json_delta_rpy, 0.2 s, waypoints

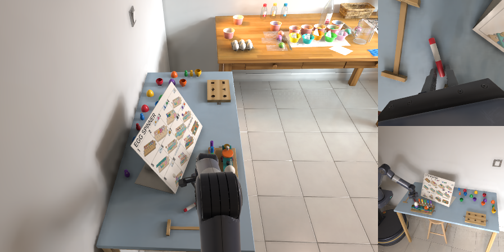R 545 75 15, -8 12 -99, 82 57 0, 25. Base. Camera 16 47 957, 71 7 -70, 6 -100 -5

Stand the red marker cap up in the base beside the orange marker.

{"arm": {"position": {"x": 0.7, "y": 0.4, "z": 0.1}, "grip": 0.00}, "base": {"forward": 0.0, "left": 0.1, "turn_left": 0.0}}
